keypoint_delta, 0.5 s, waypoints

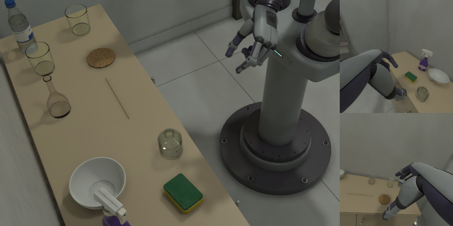R -114 751 1228, -29 84 -46, -92 -39 -12, 106, tips 16 -12 136, 28 115 137, 6 116 138, -18 116 134. L 108 776 790, -59 76 -27, -25 14 96, 39, tips 17 -8 136, 26 -90 131, 6 -36 99, -11 -30 88. Camera 1855, -6 77 63, 100 7 0

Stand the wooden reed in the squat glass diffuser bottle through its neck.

R500500500500500500500500500 L377521524530516504501522556t500479477i499517483m500499500r500500500
